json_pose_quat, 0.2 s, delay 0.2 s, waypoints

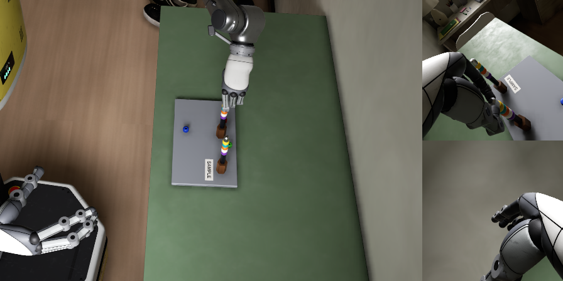R 362 -419 558, 54 84 7, 84 -54 -4, 104, tips 9 -10 133, 25 112 135, 7 113 135, -11 113 131. L 619 159 152, -1 -1 -100, 0 100 -1, 0, tips 18 -41 121, 19 -64 123, 7 -48 68, -11 -46 60. Base. Camera 586 -930 1444, 0 60 -80, 99 11 9
{"right": {"position": [0.362, -0.419, 0.558], "rotation": [0.362, -0.605, -0.312, -0.637], "gripper": 0.104, "thumb": [0.009, -0.010, 0.133], "index": [0.025, 0.112, 0.135], "middle": [0.007, 0.113, 0.135], "ring": [-0.011, 0.113, 0.131]}, "left": {"position": [0.619, 0.159, 0.152], "rotation": [0.005, 0.002, -1.000, 0.003], "gripper": 0.000, "thumb": [0.018, -0.041, 0.121], "index": [0.019, -0.064, 0.123], "middle": [0.007, -0.048, 0.068], "ring": [-0.011, -0.046, 0.060]}, "base": [0.000, 0.000, 0.000]}

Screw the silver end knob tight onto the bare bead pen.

{"right": {"position": [0.362, -0.418, 0.558], "rotation": [0.362, -0.604, -0.313, -0.637]}, "left": {"position": [0.619, 0.160, 0.151], "rotation": [-0.001, -0.019, -1.000, 0.001], "thumb": [0.019, -0.067, 0.109], "index": [0.026, -0.036, 0.103], "middle": [0.007, -0.048, 0.067], "ring": [-0.011, -0.045, 0.061]}, "base": [0.000, -0.001, 0.000]}
